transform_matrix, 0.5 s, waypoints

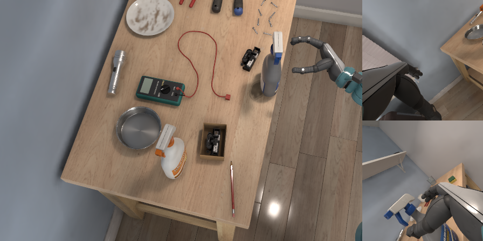R 311 -729 209, 98 19 0, 19 -98 3, 80, tips 15 -1 124, 21 94 125, 4 95 125. L 523 -29 260, 0 0 -100, -100 0 0, 96, tips 15 12 123, 21 -106 124, 4 -106 125. Camera 366 -51 1275, 19 -35 -92, -96 -26 -10
right matrix: -0.003 0.190 0.982 0.311 0.029 -0.981 0.190 -0.729 1.000 0.029 -0.002 0.209; gripper: 0.080; thumb: 0.015 -0.001 0.124; index: 0.021 0.094 0.125; middle: 0.004 0.095 0.125
left matrix: 0.000 -1.000 0.000 0.523 -1.000 0.000 0.000 -0.029 0.000 0.000 -1.000 0.260; gripper: 0.096; thumb: 0.015 0.012 0.123; index: 0.021 -0.106 0.124; middle: 0.004 -0.106 0.125

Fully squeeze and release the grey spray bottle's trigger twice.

right matrix: -0.002 0.188 0.982 0.358 0.027 -0.982 0.188 -0.719 1.000 0.027 -0.003 0.210; gripper: 0.069; thumb: 0.015 0.006 0.124; index: 0.021 0.088 0.125; middle: 0.004 0.089 0.125
left matrix: 0.000 -1.000 0.000 0.523 -1.000 0.000 0.000 -0.029 0.000 0.000 -1.000 0.259
